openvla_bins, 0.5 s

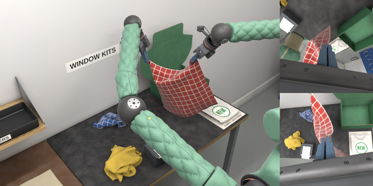R 256 -160 1483, -43 45 78, 64 -46 62, 2. L 35 -174 1637, 34 81 48, 33 -58 74, 1. Base. Camera 1223, -2 -81 -59

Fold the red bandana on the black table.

124 158 119 145 111 141 0 111 122 119 144 125 178 0 128 128 128
